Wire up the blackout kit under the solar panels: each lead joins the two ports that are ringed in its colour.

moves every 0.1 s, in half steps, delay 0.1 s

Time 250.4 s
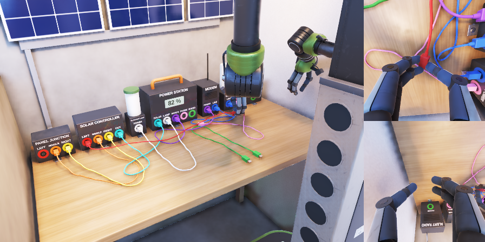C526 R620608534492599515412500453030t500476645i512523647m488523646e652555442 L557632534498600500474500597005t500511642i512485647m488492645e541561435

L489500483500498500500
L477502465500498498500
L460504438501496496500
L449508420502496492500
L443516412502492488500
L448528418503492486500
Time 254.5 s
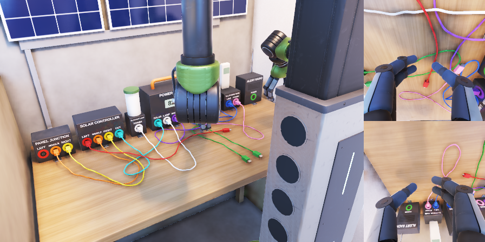C526 R592608520492599515412500453030t500476645i512523647m488523646e623555428 L516630502506600502469500595030t500524645i512477646m488477646e507561399

hold
L502498500
hold
hold
hold
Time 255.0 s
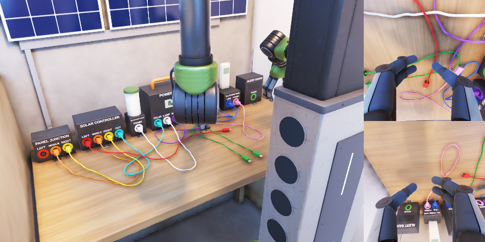C526 R591608520492599515412500453030t500476645i512523647m488523646e622555428 L515630502507600502469500595030t500524645i512477646m488477646e506561399

hold
L511492504
L528486512
L550480523500504500500
L569478531500508500500
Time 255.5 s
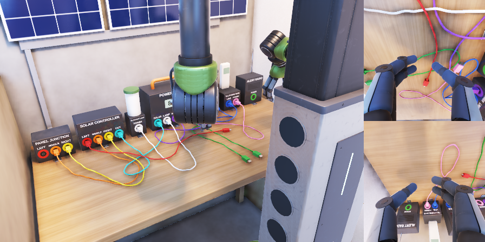C526 R591608520492599515412500453030t500476645i512523647m488523646e622555428 L517629503507600502469500595030t500524645i512477646m488477646e507562400

L586482540500514500500
L597488547500518500500
L597496547500520500500
L588506541500520498500
L565516530500518498500
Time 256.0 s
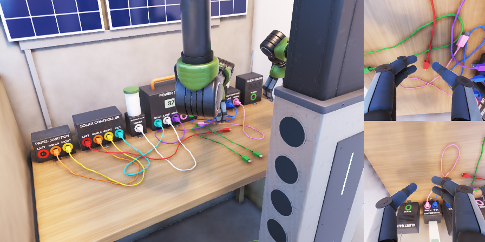C526 R591608520492599515412500453030t500476645i512523647m488523646e622555428 L534627511506600501479500598030t500524645i512477646m488477646e508562410

L543524519
L521520508
L508512502500504500500
hold
hold
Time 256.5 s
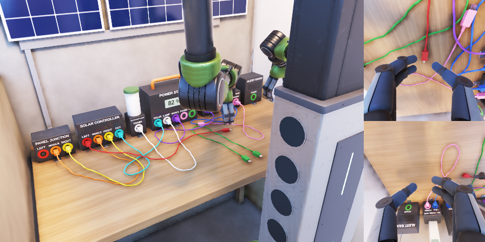C526 R591608520492599515412500453030t500476645i512523647m488523646e622555428 L542630515507600501486500599030t500524645i512477646m488477646e511561417

hold
L498520498
L498538498
L498552498
L498552498t500496500i500503500m500503500
L498544498502502498500t500495500i500504500m500504500
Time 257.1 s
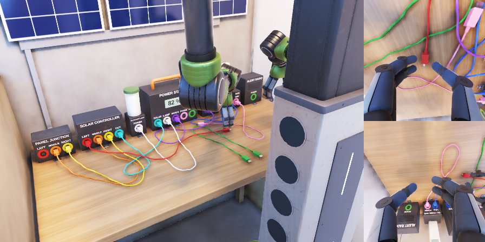C526 R591608520492599515412500453030t500476645i512523647m488523646e622555428 L541635515507600501486500599030t500524645i512477646m488477646e511561417

L498532498t500495500i500504500
L500518498t500495500i500504500m500504500
L500508498500500500500t500495500i500504500m500504500
Lt500495500i500504500m500504500
Lt500495500i500504500m500504500
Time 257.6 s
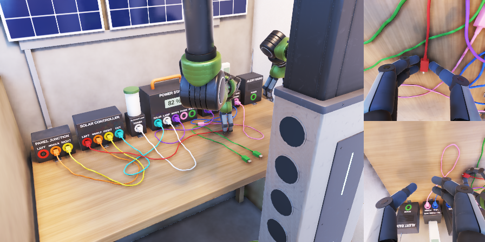C526 R591608520492599515412500453030t500476645i512523647m488523646e622555428 L541641515507600501487500599018t500517645i512482646m488482646e512561419

Lt500501500i500504500m500501500
Lt500492496i500506498m500506498
L500494498t500476487i500518492m500518492
L500484498t500463475i500528485m500529485
L500468498t500462472i500532482m500532482
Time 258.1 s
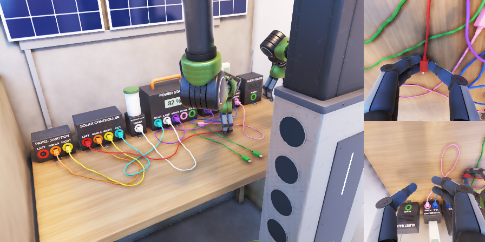C526 R591608520492599515412500453030t500476645i512523647m488523646e622555428 L541641515507600501487500599012t500513644i512485646m488484646e512561419

L498456498t500464474m500533482
L498452498t500465476
L498456498
L500470498
hold
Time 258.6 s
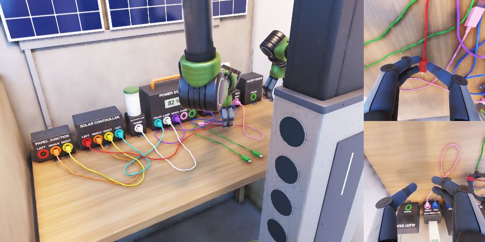C526 R591608520492599515412500453030t500476645i512523647m488523646e622555428 L541634514507600501487500599010t500511643i512485646m488484646e511561417

hold
hold
hold
L483496492
L462494486
L436492474500498500500i500533481m500533481
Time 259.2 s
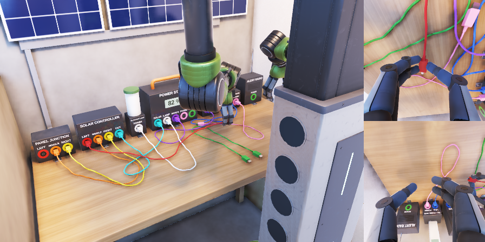C526 R591608520492599515412500453030t500476645i512523647m488523646e622555428 L541632514507600501487500599010t500511643i512485646m488484646e511561416

L415488468502496500500
L392488457502490500500
L377486452502482500500
L368486448502474500500
L364486447502468500500t500466477
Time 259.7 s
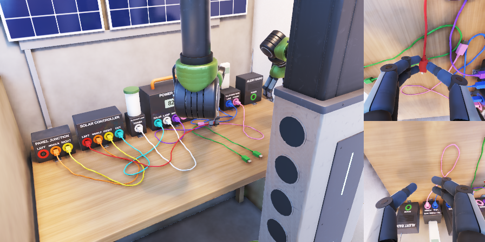C526 R591608520492599515412500453030t500476645i512523647m488523646e622555428 L524630508507600502482499598010t500511643i512485646m488484646e507562406

L364488445504462501500
L364490445504458503500
L364492445504452503500
L362492447504448503500
L362494447503444505500
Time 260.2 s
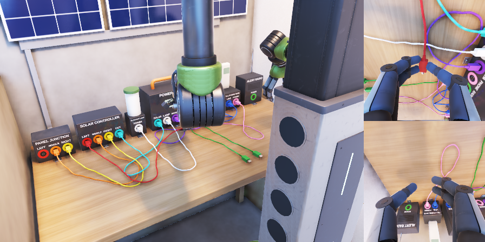C526 R591608520492599515412500453030t500476645i512523647m488523646e622555428 L497628498506600506458498591010t500511643i512485646m488484646e509561394

L362494447503442505500
L362496447503438505500
L362498447503434505500
L362498447503432507500
L362498447503430507500t500466478i500534480
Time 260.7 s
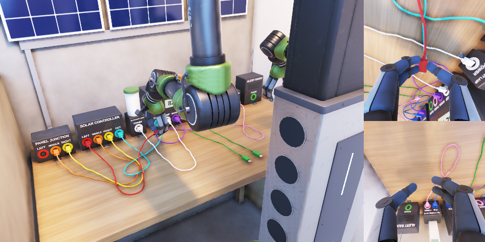C526 R591608520492599515412500453030t500476645i512523647m488523646e622555428 L469627488502599510426495567010t500511643i512485646m488484646e514560391

L362500447503428507500
L362500449503426507500
L362500449502424509500
L362502449500424508500
L362502449500424508500
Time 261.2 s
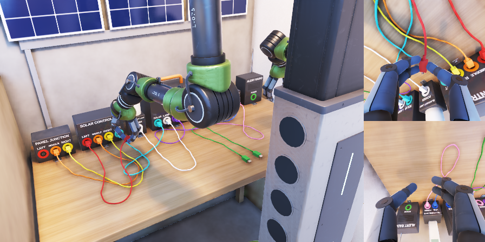C526 R591608520492599515412500453030t500476645i512523647m488523646e622555428 L442627477494599511403491524010t500511643i512485646m488485646e514561399

L361502451498426508500
L361502451498428508500
L359504450498432508500
L359504450498438508500
L359506452497448505500t500467479m500534480
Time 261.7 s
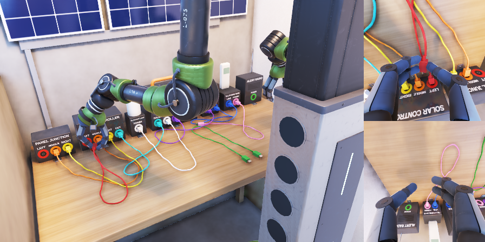C526 R591608520492599515412500453030t500476645i512523647m488523646e622555428 L414628467485599506404487474010t500511643i512485646m488485646e503562411

L360508456497464505500
L361512459
L374516470
L388518479
L415520495
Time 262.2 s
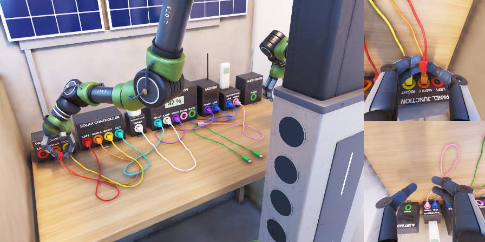C526 R591608520492599515412500453030t500476645i512523647m488523646e622555428 L386631458482598500414484452010t500512643i512485646m488485646e482557423

L442520506
L467514510
hold
hold
hold
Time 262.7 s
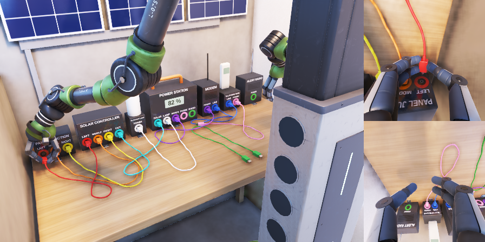C526 R591608520492599515412500453030t500476645i512523647m488523646e623555428 L373634459482598500414484452010t500512643i512485646m488485646e470551428

hold
hold
hold
Lt500467480i500534479
L504498501
hold
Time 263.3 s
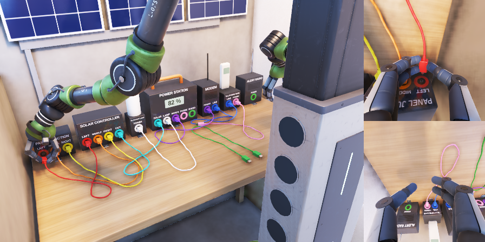C526 R591608520492599515412500453030t500476645i512523647m488523646e623555428 L373634459482598500414484452010t500512643i512485646m488485646e470551428

hold
hold
hold
L500498500500500498500
L499496506
L496496509503502496500
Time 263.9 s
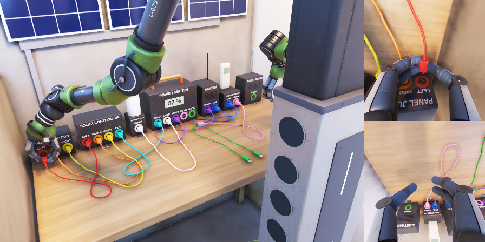C526 R591608520492599515412500453030t500476645i512523647m488523646e623555428 L374634459482598500414484452010t500512644i512486645m488485645e470551428

L496496511503502496500
L493496513503502496500
L493496513503502496500
L493496513501502496500
L496498511501502496500
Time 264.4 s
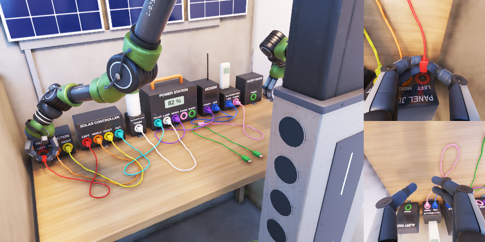C526 R591608520492599515412500453030t500476645i512523647m488523646e623555428 L372634461484599502413487453010t500512644i512486645m488485645e467550430

L493498513
L493498513
L493498513
L495496513
L495496513
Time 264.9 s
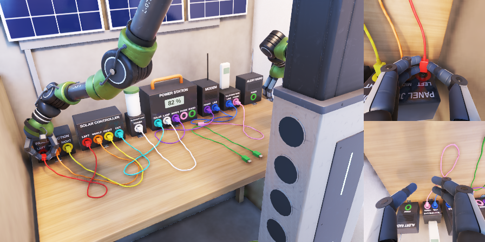C526 R591608520492599515412500453030t500476645i512523647m488523646e623555428 L371634464486599502412489454010t500512644i512486645m488485645e463547432

L495496513
L495496515
L492496517
L492496521
L489496522
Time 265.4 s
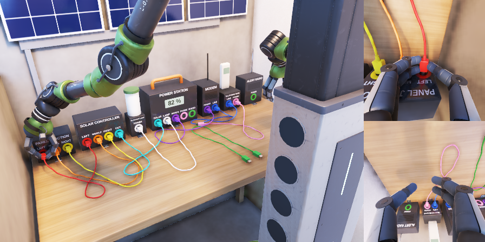C526 R591608520492599515412500453030t500476645i512523647m488523646e622555428 L370634465486599501412489454010t500513644i512486645m488486645e461545434

L488494526
L486494528t500462473i500530484m500531484
L486494528
L485494532
L484494536
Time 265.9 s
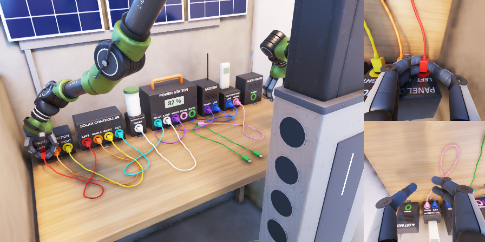C526 R591608519492598515412500453030t500476645i512523647m488523646e622555428 L369634466487599501412489454010t500512644i512485645m488485646e459543435

L482494539
L479494543
L497504505500500500500 B500500500
hold
hold
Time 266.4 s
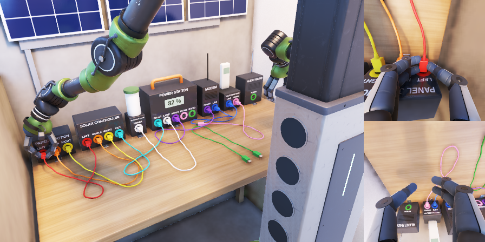C526 R591608519492598515412500453030t500476645i512523647m488523646e622555428 L369634466488599501411489455010t500512643i512485646m488485646e456541437

L499502506
hold
hold
L502502502
L505502497
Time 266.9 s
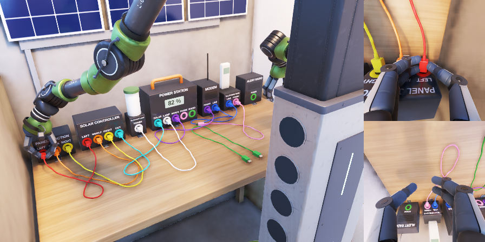C526 R591608520492599515412500453030t500476645i512523647m488523646e622555428 L369634466488599501411490455010t500512643i512485646m488485646e458543435

L505502495
hold
hold
hold
hold
R493504484500502500500 L505504495t500479489i500517493m500517493
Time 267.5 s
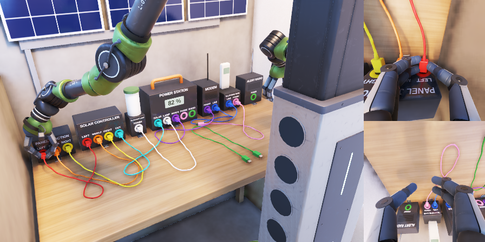C526 R591608520492599515412500453030t500476645i512523647m488523646e623555428 L369634466488599501411489455010t500512643i512485646m488485646e460544434

R485510466500506500500 Lt500501500i500501500m500501500
R471520443500522500500 Lt500501500i500499500m500499500
R461526424500540502500 Lt500502500i500498500m500498500
R453530411503560513500 Lt500503500i500496500m500496500
R453532404509572524500 L506500493t500499500i500500499m500500499
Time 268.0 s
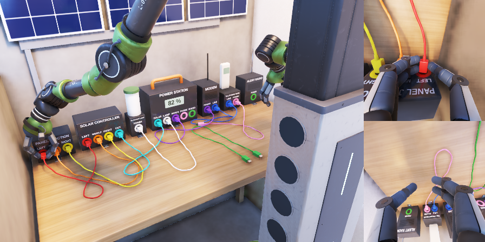C526 R586611511493598516406500465030t500476645i512523647m488523646e629554430 L369634466488599501411489455015t500515644i512483646m488483646e460544434

R458530407511580537500 L510488492t500506500i500494500m500494500
R466528417509582547500 L517472489t500506501i500493500m500493501
R472522429502586549500 L535454489502500500500t500507501i500495501m500491501
R476520438496590548500 L559444492506500499500m500496501
R477516446487592542500 L589446496509498498500t500503501m500500501
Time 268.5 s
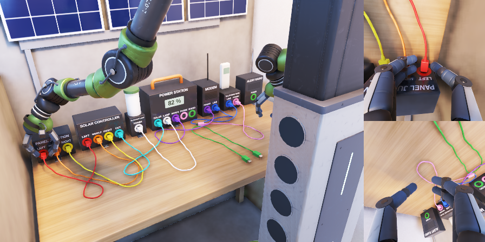C526 R577617495480594529405475517030t500476645i512523647m488523646e642550434 L372630464488599501412490454028t500522645i512477646m488476646e464547432

R477514452480594535500 L610452501511498496500
R478514459474596527500 L624462504511498496500m500502500
R478512461471596520500 L632470505511500496500
R477512463467596511500 L634474506509500496500
R478512461464594505500 L634474506509500496500
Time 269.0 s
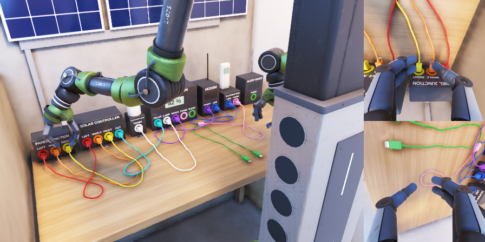C526 R572620486481593530443464574030t500476645i512523647m488523646e643549432 L394622465489599508412494453030t500524646i512477647m488477647e485558422

R477512463460592496500 L633474508
R478512461459590489500 L633474508507498497500
R475514462457588481500 L631474507507498497500
R476514460458588477500 L629474507
R476516460467590483500 L620478505505500497500
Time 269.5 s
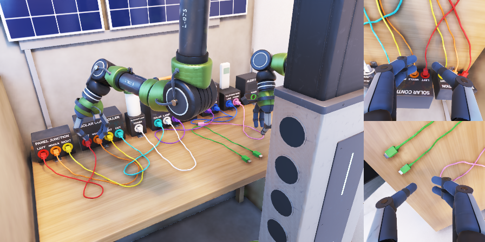C526 R568623478500599511499489599030t500476645i512523647m488523646e635553435 L421617467491599513412498452030t500524646i512477647m488477647e503562411

R478516461480594490500 L605480504
R482516461490598498500 L583484503
R485516462498598502500 L563486503
R487518467501592504500 L539492500
R489518473502582502500 L520496500
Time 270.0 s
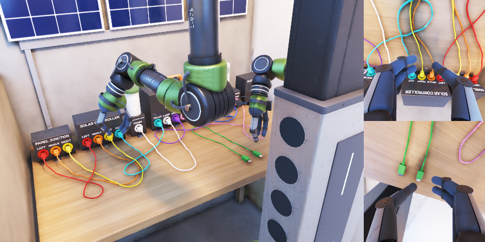C526 R564626470507600495560500580030t500476645i512523647m488523646e635553435 L439613468491599514412499452030t500524646i512477647m488477647e512561401

R492520482502564502500
R495520487502546502500
R497516493502526502500
R499508496
hold
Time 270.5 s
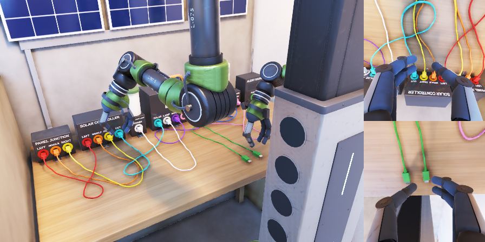C526 R562630467504600494585500553030t500476645i512523647m488523646e643550433 L441613468492599514412500452030t500524646i512477647m488477647e513561400

hold
hold
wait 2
R503522505500498500500
R506542511500496500500
R506556511500494500500
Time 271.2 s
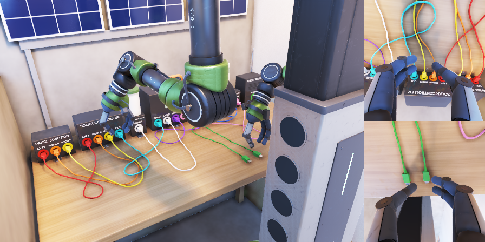C526 R562632467504600494585500552030t500476645i512523647m488523646e643549433 L441613468492599514412500452030t500524646i512477647m488477647e513561400

R505554507500496500500t500504500i500496500m500496500
R504544503t500505500i500495500
R502532500i500495500m500496500
R500518500t500505500i500495500m500496500
Rt500505500i500495500m500496500
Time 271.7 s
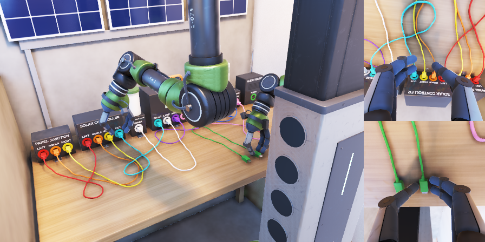C526 R563641469504600494584500554021t500481645i512518647m488519646e639551433 L441613468492599514412500452030t500524646i512477647m488477647e513561400

Rt500505500i500495500m500496500
Rt500505500i500495500m500496500
Rt500501500i500499500m500499500
Rt500516492i500487495m500488495
R500496498t500531481i500475488m500476488
R500486498t500539471i500466481m500467482
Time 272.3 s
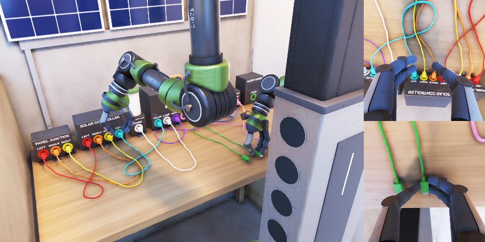C526 R563641469504600494584500554013t500485645i512515647m488516647e639552433 L441613468492599514412500452030t500524646i512477647m488477647e513561400

R500470498t500537474i500466481m500467482
R502456498t500535475i500466480
R502452500i500465480m500467481
R500456500
hold
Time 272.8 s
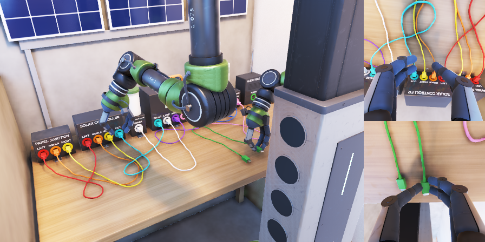C526 R563636469504600494584500554010t500489643i512515646m488515646e640551432 L441613468492599514412500452030t500524646i512477647m488477647e513561400

R500484498
hold
hold
hold
R500500500
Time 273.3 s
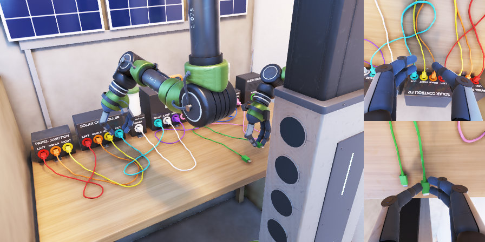C526 R563632469504600494584500554010t500489643i512515646m488515646e641550432 L441613468492599514412500452030t500524646i512477647m488477647e513561400

R505496505500496500500t500534477
R511486517500492500500
R520480533500478500500
R526476550500462498500
R531480568502446498500
R534482583503432496500
